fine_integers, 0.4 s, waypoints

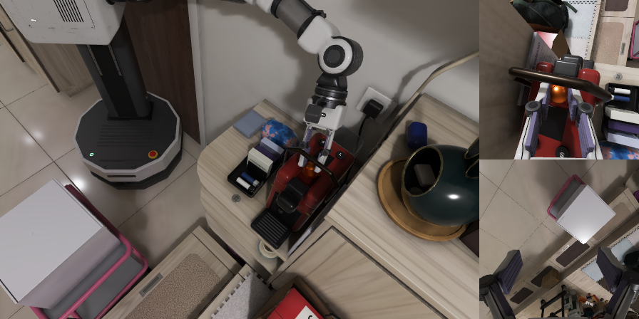R 564 -247 422, 0 0 -100, 0 100 0, 96. L 668 691 263, 58 -13 -80, -55 -79 -27, 24. Camera 979 486 794, -51 8 -86, 4 100 6
56423,-24725,42244,1,-31390,11,9600,66792,69086,26296,-27395,9799,-9606,2423

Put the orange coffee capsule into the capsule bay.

56392,-24723,42277,-1,-31407,1,9600,66761,69063,25261,-27377,9891,-9682,2168
